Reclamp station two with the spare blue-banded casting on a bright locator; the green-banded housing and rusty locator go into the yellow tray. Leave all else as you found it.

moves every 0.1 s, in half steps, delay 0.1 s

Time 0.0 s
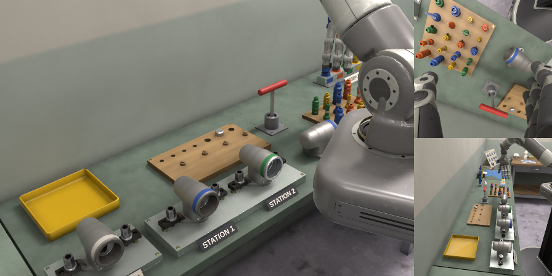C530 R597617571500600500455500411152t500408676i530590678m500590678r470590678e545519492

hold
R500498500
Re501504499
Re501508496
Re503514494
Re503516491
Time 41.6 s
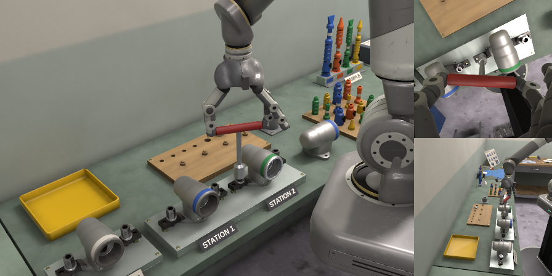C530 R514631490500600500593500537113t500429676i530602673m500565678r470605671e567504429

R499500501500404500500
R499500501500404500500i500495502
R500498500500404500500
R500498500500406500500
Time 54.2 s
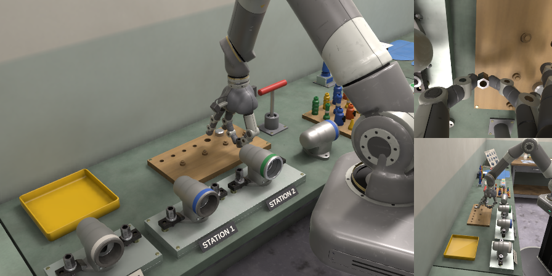C530 R512669535501600499437501577013t500481675i530603673m500517678r470599675e532530468

R462530499
R484528499
R497522500
hold
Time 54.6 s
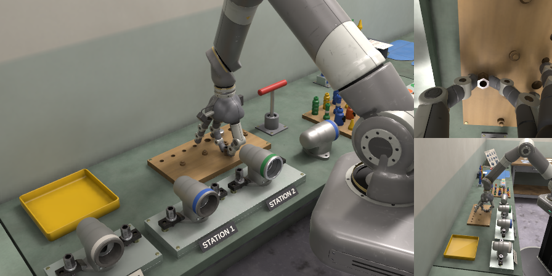C530 R507675534500600500436501577013t500481675i530602673m500517678r470598675e528534470

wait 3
R500500500t500509497i500499500m500486495
Rt500502499i500499500m500497499
Rt500499500i500501500m500501500
R500500500t500498500m500502500
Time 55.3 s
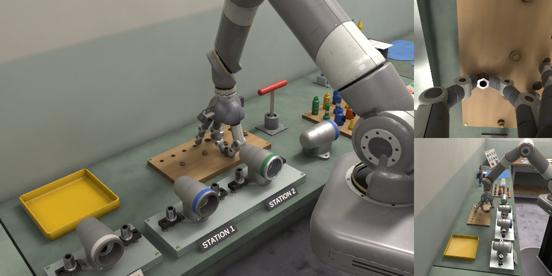C530 R507675534500600500436500577015t500480676i530601674m500518678r470598676e529534470

Rt500497500m500503500
Rt500494500i500502499m500505500r500503498
Rt500492500i500511492m500507500r500514491
Rr500520487
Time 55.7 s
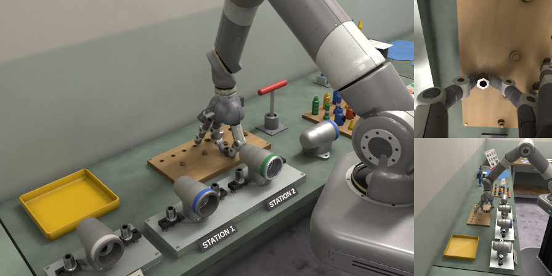C530 R507675534500600500436500577023t500476676i530605673m500522678r470599675e529534470

Rt500496500i500516487r500519487
R500496500i500516487r500514490
R500484500r500508493
R500468500i500510492
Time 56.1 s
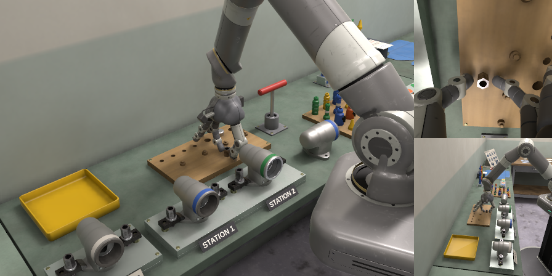C530 R507675534500600500436500577033t500471676i530616664m500527678r470621660e529533470

R498456496i500507494r500503498
R496448490i500503497
R487442471i500504496
R475442448i500504496
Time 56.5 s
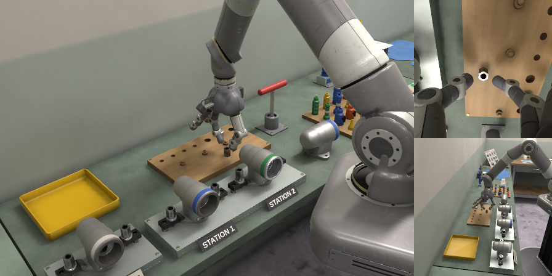C530 R506664533500600500436500577033t500471676i530621661m500527678r470625657e532527463

R466458432i500505496
R464478419
R477492411i500504496
R494494408i500501498
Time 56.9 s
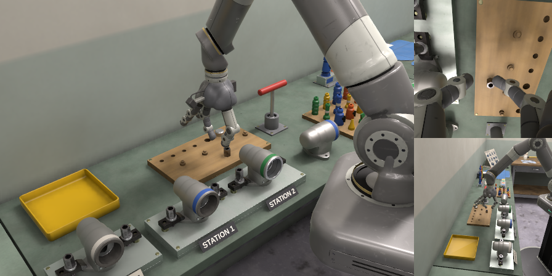C530 R499657517500600500436500577033t500471676i530624658m500527678r470625657e534520451

R521494412
R541494420
R554494432i500501500
R555496442i500500501
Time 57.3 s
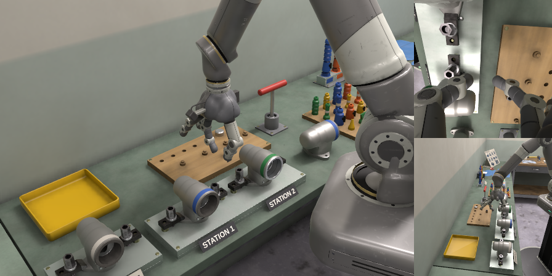C530 R505655498500600500436499577033t500471676i530624657m500527678r470625657e543512441

R544498457i500500501
R530498471
R515498487
hold
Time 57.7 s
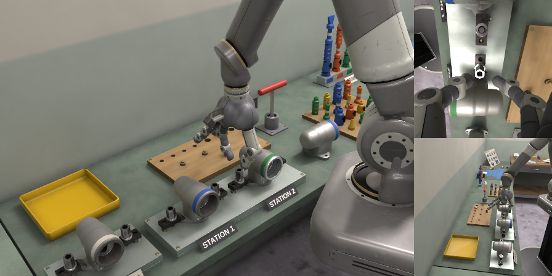C530 R513655490500600500436500577033t500471676i530624658m500527678r470625657e549509438

hold
hold
R500520500500502500500
R500538500500504500500
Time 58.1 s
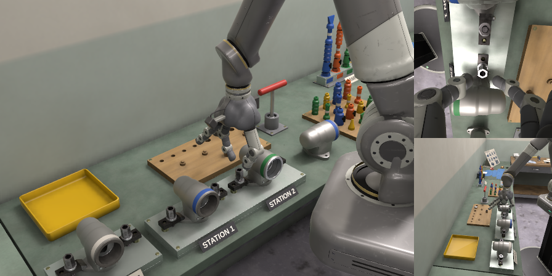C530 R513655490500600500437500577033t500471676i530623658m500527678r470625657e547510439

R499540501
R499532501t500504500m500496500
R500518500t500505500m500495500
R500508500t500505500
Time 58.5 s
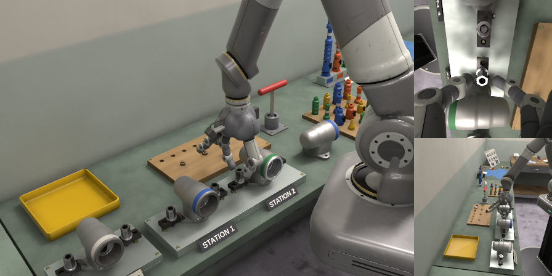C530 R513663490500600500438500578028t500473676i530623658m500524678r470625657e542513442

Rt500505500m500495500
R500502500t500505500m500495500
R500502500t500505500m500495500
Rt500505500m500495500
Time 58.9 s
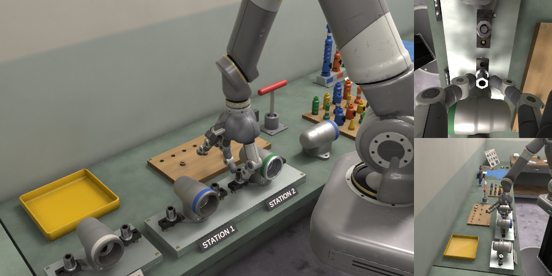C530 R513664490500600500438500578018t500478676i530623658m500519678r470625657e542513442

Rt500499500m500495500
Rt500503499i500501499m500495498r500499501
Rt500509497i500498502m500487495r500494505
R500502500t500515494i500494505m500481491r500493506
Rt500515494i500491507m500480491r500492506
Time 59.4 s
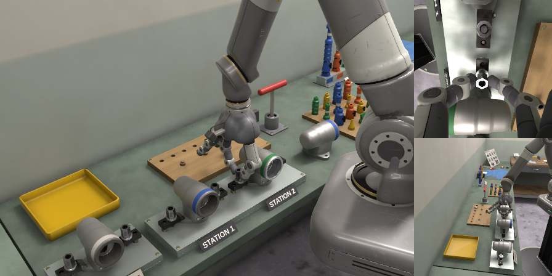C530 R513664490500600500438500578014t500479676i530622660m500517678r470622660e542513443

Rt500515494i500491507m500479491r500492506
R500490500i500493505r500492506
R500474500r500492505
R490472510i500499500r500492505
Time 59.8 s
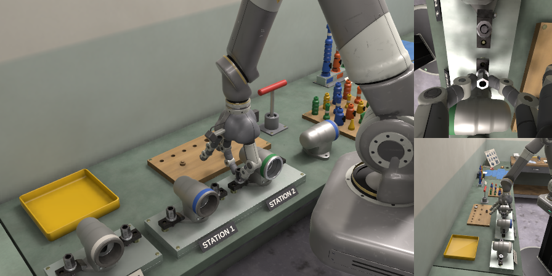C530 R513663490500600500438500578013t500480675i530608670m500516678r470612667e544512441

R472488526i500501499r500492505
R453506544r500492505e455524518
R439516558r500492505
R435520565500498500500
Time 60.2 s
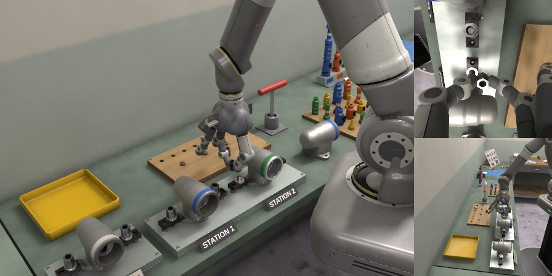C530 R506661497500600500438500578013t500480675i530603673m500516678r470603673e536516445

R437524569
R444526571
R454530569501498501500
R469534559
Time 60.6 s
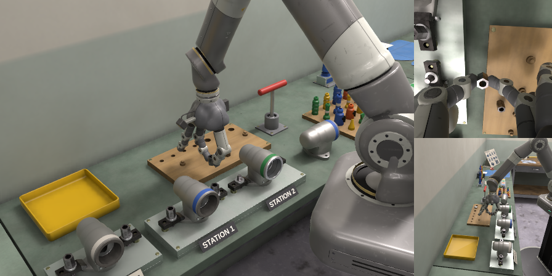C530 R493667512501600499437501578013t500480675i530603673m500516678r470598675e525527455

R483536541
R492532523
R497526509
R500516500
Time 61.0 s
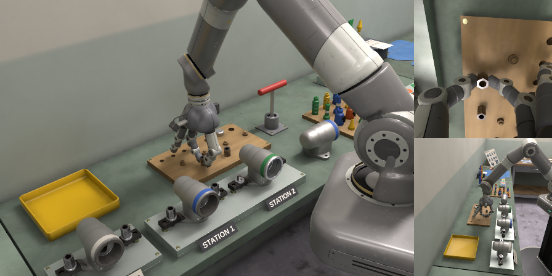C530 R489674520501600500436501577013t500480675i530603673m500516678r470598675e521534461

R501506499
hold
hold
Rt500511496i500504498m500484493
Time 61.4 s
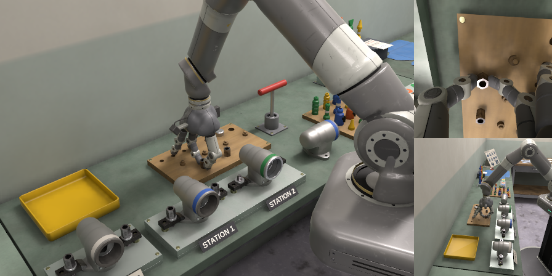C530 R489675520500600500437500577013t500480675i530603673m500516678r470598675e521534461

R500500500t500504499i500501499m500494498
Rt500499500i500500499m500501500
Rt500498500i500499501m500502500
Rt500497500i500496503m500503500
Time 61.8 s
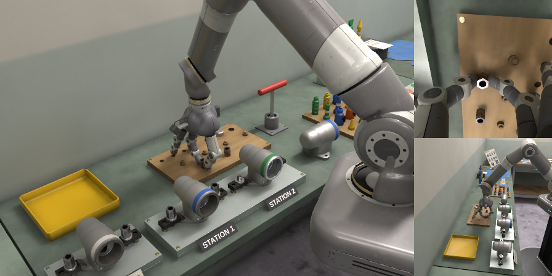C530 R489675520500600500437500577017t500478676i530604673m500518678r470598675e521534461

Rt500496500i500498502m500504500
Rt500492500i500510493m500508500r500513492
Rt500494500i500511493r500516490
Ri500516488r500516490
